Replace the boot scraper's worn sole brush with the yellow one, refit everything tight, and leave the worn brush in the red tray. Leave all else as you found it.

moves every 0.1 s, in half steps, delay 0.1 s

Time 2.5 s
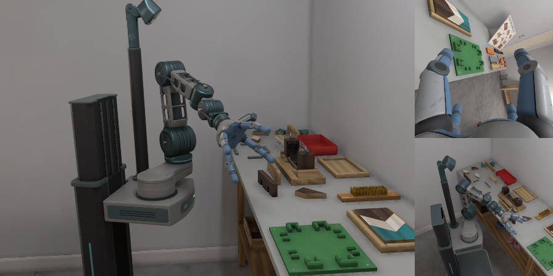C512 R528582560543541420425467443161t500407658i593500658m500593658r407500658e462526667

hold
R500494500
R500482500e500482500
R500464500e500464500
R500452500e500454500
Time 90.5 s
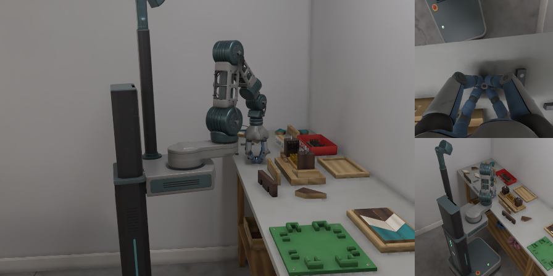C512 R550629709499600500574501567014t500486657i516500658m500518657r484500657e519509673

Rm500487494
R500492500
R499474498i489500494m500488494e491496475
R500464500t500506497e488496466
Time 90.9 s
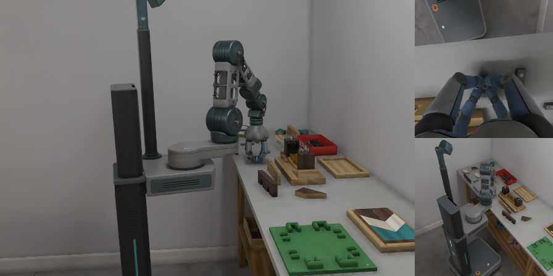C512 R550626709500600500574501567012t500487657i515500657m500518657r484500657e518509671

R500466500e490498469
R500478500e493500479
R500490500e497500490
Re499498498
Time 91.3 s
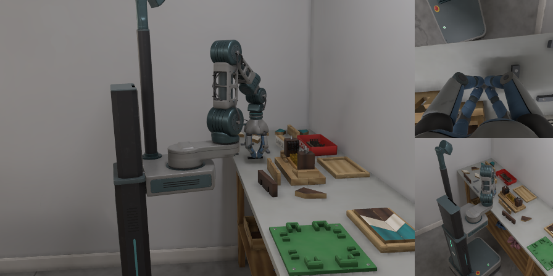C512 R549621709500600500574500567012t500487657i515500657m500518657r484500657e516509667

hold
hold
R500478500
R501452502e487500464
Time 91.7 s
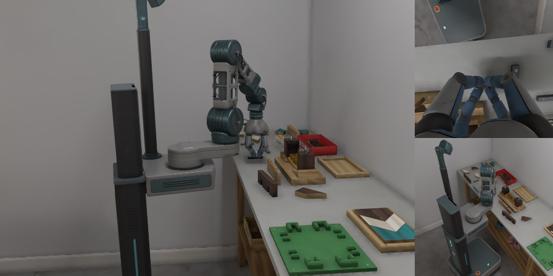C512 R550620709499600500574501567012t500487657i515500657m500518657r484500657e516508666

R500418500e478500446
R504390498500498500500
R516378496500490500500
R536386492500480500500
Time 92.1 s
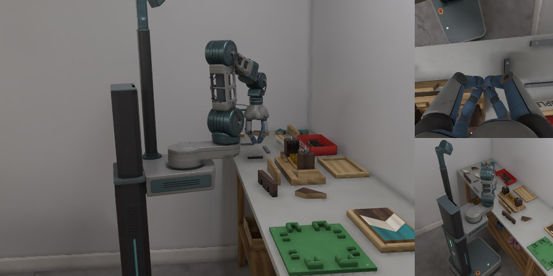C512 R551599709500600500572500569012t500487657i515500657m500518657r484500657e510509655

R574420481498462501500
R604456473498444501500
R618486470498436501500
R616498471500438500500
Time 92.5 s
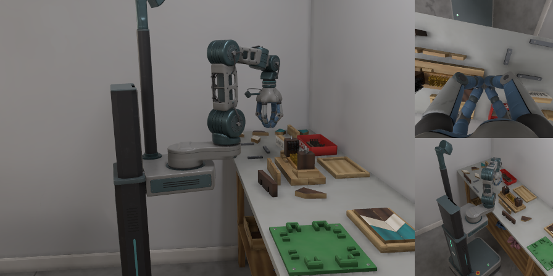C512 R570587704499600500544501590012t500487657i515500657m500518657r484500657e517508657

R598504474502448499500
R574504481501460497500
R545502487499476498500i490501494r511501494
R522500495499488498500i490501494m500487493r511501494
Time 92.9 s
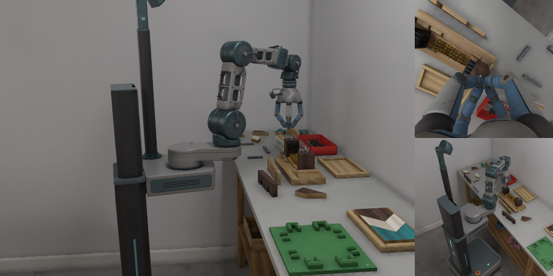C512 R585587700499600500515500599012t500487657i515500657m500518657r484500657e527510660

R508502498i490501494r511501494
R502502499i490501495m500488494r511501494
Ri490501495r511501494
Ri490501495r511501494
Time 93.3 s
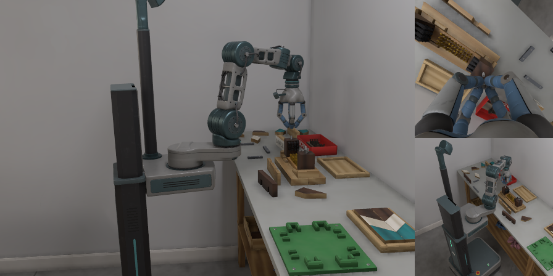C512 R587588700500600500513500599012t500487657i515500656m500518657r484500657e528510660

Ri490501495r511501494
Ri490501495r511501494
Ri490501495r511501495
R500504500i490501495r511501495
R499510498i490501495r511501495
R499520498i490501495r511501494
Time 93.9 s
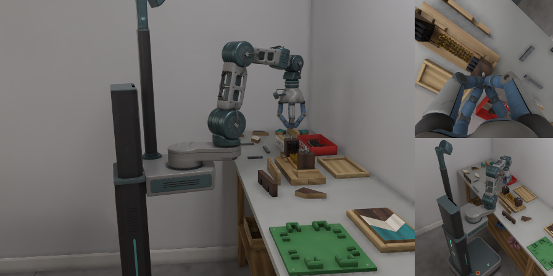C512 R586589700500600500513500599012t500487657i515500656m500518657r484500657e528510660

R500532496i490502495r511502494
R500536496i490502495r511502494
R499530498i490502495r511502494
R499522498i490502495r511502494
